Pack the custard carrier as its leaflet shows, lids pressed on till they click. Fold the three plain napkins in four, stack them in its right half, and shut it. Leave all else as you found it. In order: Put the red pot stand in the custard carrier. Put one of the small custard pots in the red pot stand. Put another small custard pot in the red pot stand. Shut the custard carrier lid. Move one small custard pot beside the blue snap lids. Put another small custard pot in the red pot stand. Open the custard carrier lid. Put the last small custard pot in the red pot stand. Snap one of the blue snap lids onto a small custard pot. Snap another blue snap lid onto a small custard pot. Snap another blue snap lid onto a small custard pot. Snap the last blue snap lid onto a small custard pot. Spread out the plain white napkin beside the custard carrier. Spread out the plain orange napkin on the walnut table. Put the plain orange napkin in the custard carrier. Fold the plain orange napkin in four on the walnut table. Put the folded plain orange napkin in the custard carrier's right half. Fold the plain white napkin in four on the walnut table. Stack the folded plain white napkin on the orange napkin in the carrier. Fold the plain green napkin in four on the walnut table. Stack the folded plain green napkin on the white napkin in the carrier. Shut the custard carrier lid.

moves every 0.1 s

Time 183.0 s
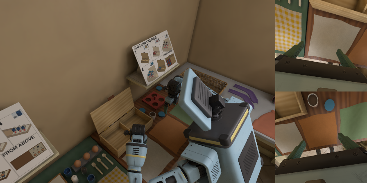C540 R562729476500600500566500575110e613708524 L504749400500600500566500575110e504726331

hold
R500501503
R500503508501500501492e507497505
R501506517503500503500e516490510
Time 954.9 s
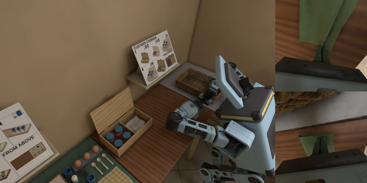C540 R641779534479596518572528437002e705708579 L602779491480596518573527437002e559709430

R502500497499500498508 L502500498499501499507
R502500498499500499509 L502500498499500499511
R502500498499500499500 L502500498499500499500
R502499498499500499507 L502499498499500499516
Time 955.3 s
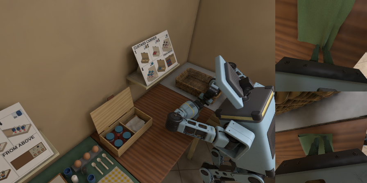C540 R642779533481597517573525436018e704708579 L603779491481597517573525436015e559709429

R502497498498500498500 L502497498498500498500
R502495498498500497504 L502495498498500497504
R502493498498500497500e500493500 L502493498498500497500
R502492498497500497504e501492500 L502492498497500497504
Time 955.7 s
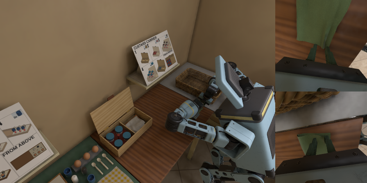C540 R643777532485598514574521436028e704706579 L604777490485598514574521435028e559708428

R502490499497500497500 L502490498497500497500
R501488500497500497504 L501488500497500497504
R500488500497501496500 L500488500497500497500
R499487501497501496503 L500487500497499496503
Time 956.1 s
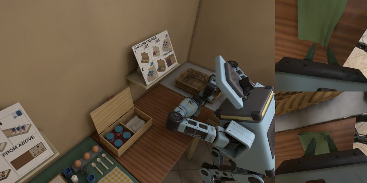C540 R643772532490599509574514434036e705703579 L605772489490599509574514435036e559706428

R497487501497503497500 L501488500497496496500
R495490502497507497503 L502490501498493497503e501492503
R493493502498511498500 L504492502499489498500
R491495503499514498500 L506495502499485498503
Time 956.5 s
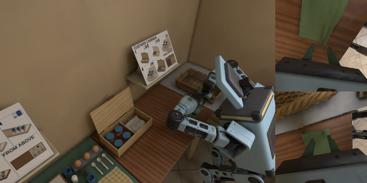C540 R641767533495600506568508427042e704701578 L605767490493600505581508443042e559703428

R489496503499516498500e490494497 L507496501499483498500
R488497503498517499505 L507497501500483498500
R489497503498517499500 L508497501500482498500
R489497503499517498503 L508497502500482498505
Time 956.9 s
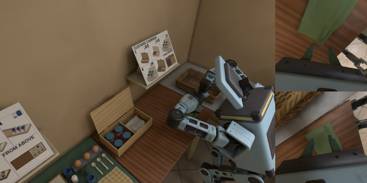C540 R636765534498600504547504412047e700700577 L609766490495600503594505466045e560703431

R489497503499517498500 L507497502500482498500e502496504
R488497502499518499500 L507497501500482497503e502495503
R489497502499518499500 L507497501500482498500
R489497503499517499504 L508497502500483498500
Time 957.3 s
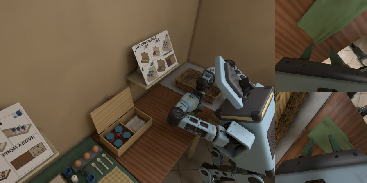C540 R631764535502600502522502402050e695699575 L612764491498600502600502494053e561701433

R489498502499517499500 L508498503500483498500
R488499500499517499500 L508499504500483498504
R488501498499516499500 L509501505500484499500
R488502496499516499504 L510502506500485499500
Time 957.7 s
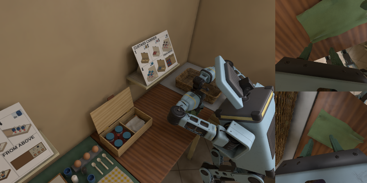C540 R626764535504600500496500400054e691699574 L616764493500600502598500520057e563701436

R488503495500517499500e487497494 L510503507499485500500
R488503495500517499500e488496494 L510503508499486500503
R489503495500516499500 L510503508500486500500
R489503495500516499503 L510503507500485499500e507497511
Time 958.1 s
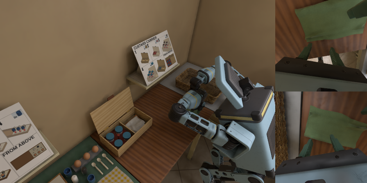C540 R621765533506600498470500404058e685698571 L620765496499600501591500541060e565701442

R488503495500516500500 L510503507500485499500
R488503495500516500500 L510502507500486500500
R489504495500514499500 L510504507500488500500
R491504495500512499500 L509505507500490500503
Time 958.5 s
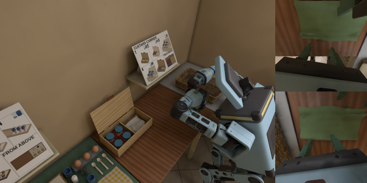C540 R616766530506600497449500414061e680699569 L625767499500600500580500559060e569701447

R492505494499510500500 L508505507500493500500
R493506494499508500500 L507505507500495500500
R494506494500507500500 L507506508500495500500
R494506494500506500503 L507506508500496500500
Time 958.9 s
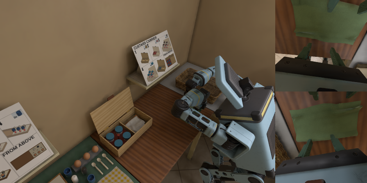C540 R613769528506600495437500422061e677700567 L628769502499600500574500567063e571702451

R494505494500506499500 L506505507500496500500
R494505495500506499500 L505505506500496499500
R495504495500504500500 L505504504
R497503497499503500500 L503503503501499500500
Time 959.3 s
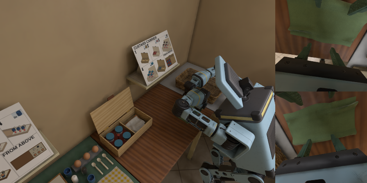C540 R610771525506600495431501427064e674702565 L630771505500600500571500571063e573704454

R499502499 L502501502
L501500501500499500500
L500500500
hold
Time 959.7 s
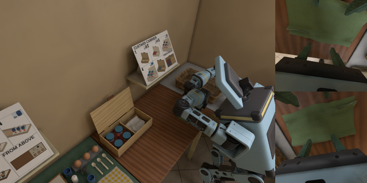C540 R610771525507600494430500428064e674702565 L631772505500600500570500572063e574704455

hold
R500500500 L500501500
R500502500 L500502501
R500504500 L499505501
R501507500 L499507502
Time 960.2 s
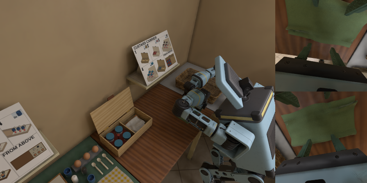C540 R610772525507600494430500428064e673703565 L631772506500600500570500572063e574704455

R501509500 L499509502500501500500
R501509500501500500497 L499510502
R500509500500500501497 L499511502
R500510500 L499511503499500500500
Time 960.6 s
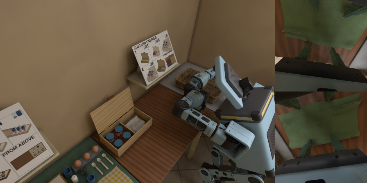C540 R610776525506600494430500428061e673705565 L630777506500600500570500571063e574707456

R501510501500500500500 L499510503e502504503
R501509500 L499509502e500503501
R500506500e498499499 L499507501e500501500
R500504500e499499499 L499505501
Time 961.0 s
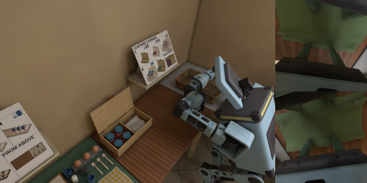C540 R611780525506600494430500428061e673706565 L630781507500600499570501571063e574709457

Re500500500
R501502500
hold
hold
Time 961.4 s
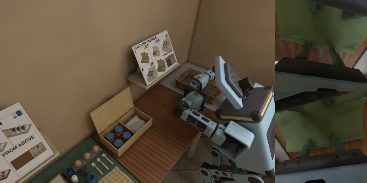C540 R611781525506600494430500428061e673706565 L630782508500600499570501571063e574709457

hold
R500502500 L500502500
R500505500 L500504500
R500506500 L500505500
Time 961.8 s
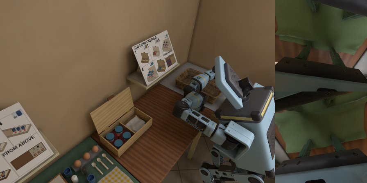C540 R611781525506600494430500428061e673707565 L630782508500600499570500571063e574710457

R501506499 L500505500
hold
R500505500 L500504500
hold
L500503500
R501504500
hold
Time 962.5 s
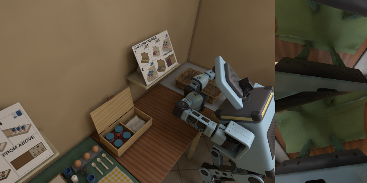C540 R611781525506600494430500428061e673707565 L630782508500600500570500571063e574710457

hold
R500504500500500500493 L500503500500501500494
hold
hold
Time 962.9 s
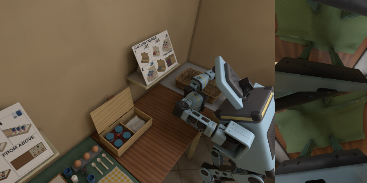C540 R610781525505600495430500428055e673707565 L630782508500600500571500571057e574710457

L500504500
R501504500499500499496 L500504500499500499495
hold
L499503500500500500500
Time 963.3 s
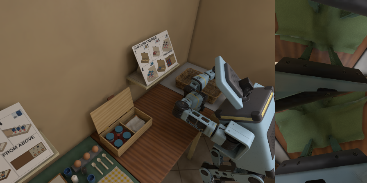C540 R610781525506600494430500428051e673707565 L630782508501600499571500571053e574710457

hold
R501505499500500500494 L500504500500500500494
hold
R501504500
hold
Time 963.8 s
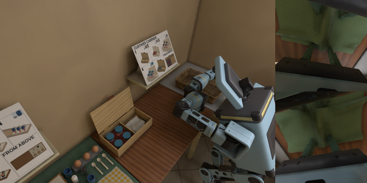C540 R611781525505600495430500428045e673707565 L630782508500600500571500571047e574710457

R500504500499500499495 L500503500500500500495
hold
hold
L499504500
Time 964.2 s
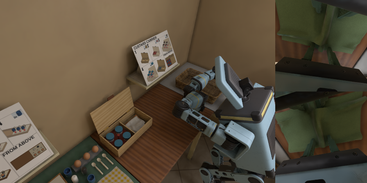C540 R610781525506600494430500428041e673707565 L630782508500600500571500571042e574710457

R501505500500500500495 L499504500499500499495
R501504500
L500503500500500500500
hold
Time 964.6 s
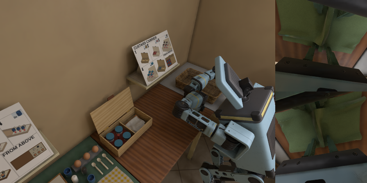C540 R610781525505600495430500428036e673707565 L630782508500600500571500571037e574710457

R501505500500500499495 L500504500500500500494
hold
R501504500 L499503500
hold
R501504500499500499495 L499504500500500500495
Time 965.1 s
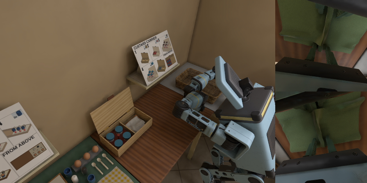C540 R610781525505600495430500428031e673707565 L630782508500600500571500571031e574710457

hold
hold
R501505500 L500503500
R501505500500500500494 L500503499499500500495
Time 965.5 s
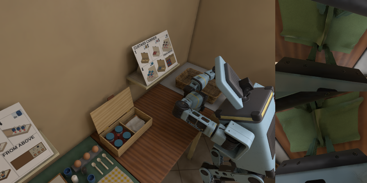C540 R610781525505600494430500428022e673707565 L630782508500600500571500571022e574710457

hold
R501504500 L499504500
hold
R500504500500500499495 L499504500500500500494
hold
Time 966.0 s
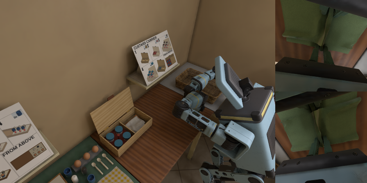C540 R610781525505600495430500428017e673707565 L630782508500600500571500571016e574710457

R501505500 L500503500
hold
R501504500499500499494 L500504500500500499495
hold
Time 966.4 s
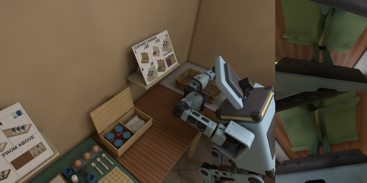C540 R610781525506600494430500428012e673707565 L630782508501600500570500571011e574710457

R501504501500500499494 L499503500499500500494
R501505501500500500494 L499503500499500500494
hold
R501504500 L500504500
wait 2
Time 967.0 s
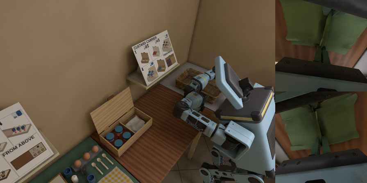C540 R611781525505600494430500428009e673707565 L630782508500600499570500571003e574710457

hold
L500503500
hold
R501505501
hold
L500504500
R501504500
hold
hold
L500503500
hold
R501505501
hold
L500504500
R501504500
hold
hold
L500503500
hold
R501505501
L500504500
hold
R500504500
L500503500
hold
R501505501
L500504500
R501504500
hold
hold
L500503500
hold
hold
L500504500
R501505501
hold
L500503500
hold
R501504500 L500504500
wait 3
L500503500
hold
hold
L500504500
hold
hold
L500503500
R501503501 L499502500
R501502501 L499501500
